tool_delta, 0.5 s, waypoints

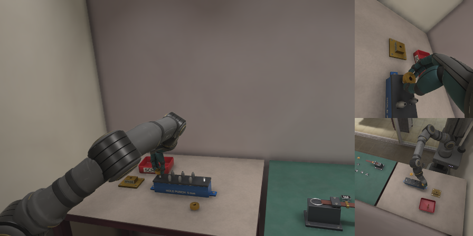R -100 457 931, 0 100 0, -52 0 86, 23, tips 13 23 104, 20 58 105, 5 57 105. Camera 534, -2 28 96, 100 8 0

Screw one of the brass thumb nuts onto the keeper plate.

R500500510500500501485t500507498i499497499m500496499
